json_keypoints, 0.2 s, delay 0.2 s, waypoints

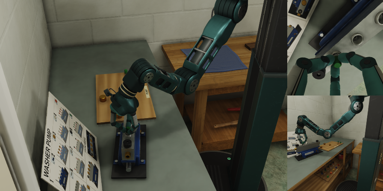R 466 376 168, -2 -1 -100, -94 -33 2, 11, tips 0 -10 151, 14 8 152, -13 8 152. Base. Camera 333 1253 934, 6 -82 -57, -100 -7 -2
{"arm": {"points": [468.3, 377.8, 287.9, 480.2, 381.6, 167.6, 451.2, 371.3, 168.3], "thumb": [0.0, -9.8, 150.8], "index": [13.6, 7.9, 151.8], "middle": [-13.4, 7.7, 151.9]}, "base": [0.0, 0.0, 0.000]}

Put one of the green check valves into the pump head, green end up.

{"arm": {"points": [467.9, 377.5, 280.2, 474.8, 379.5, 160.0, 455.9, 372.8, 160.5], "thumb": [0.0, -3.8, 147.8], "index": [-4.4, 0.9, 141.8], "middle": [5.1, 1.7, 141.9]}, "base": [0.2, 0.0, 0.001]}
